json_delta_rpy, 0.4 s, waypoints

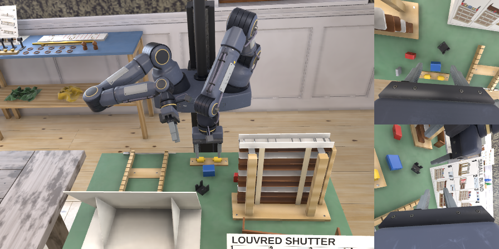R 447 -93 209, 74 23 -63, 66 -10 74, 34. L 501 35 173, 0 0 -100, 4 -100 0, 72. Base. Camera 1456 75 1019, -80 -9 -59, -7 100 -7

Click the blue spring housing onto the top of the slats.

{"right": {"position": {"x": -57.8, "y": -130.4, "z": -60.6}, "rotation": {"roll": 6.4, "pitch": 21.0, "yaw": 6.6}}, "left": {"position": {"x": -67.9, "y": -4.3, "z": -93.6}, "rotation": {"roll": 0.1, "pitch": 0.1, "yaw": 1.2}}, "base": {"forward": 0.0, "left": -0.2, "turn_left": 0.0}}
